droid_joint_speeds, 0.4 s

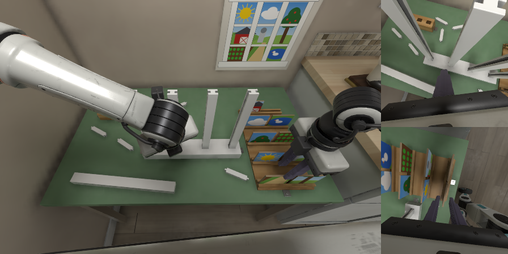R joints 107 76 -125 133 -100 74 -31, 310 -307 875, 0 0 -100, -100 3 0, 30. L joints 105 11 -117 118 -111 73 -47, 412 34 899, 40 6 -91, 33 -94 8, 0. Torso joints 379. Base. Head -5 53. Camera 144 -7 1340, 60 -5 -80, -9 -100 0

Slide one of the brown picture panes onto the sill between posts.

[-0.23, 0.01, 0.11, -0.03, -0.11, -0.05, 0.08, 0.77, -0.11, -0.37, -0.12, -0.24, -0.29, -0.14, -0.40, 1.00, -0.004, 0.000, 0.000, 0.000, 0.00, 0.00]
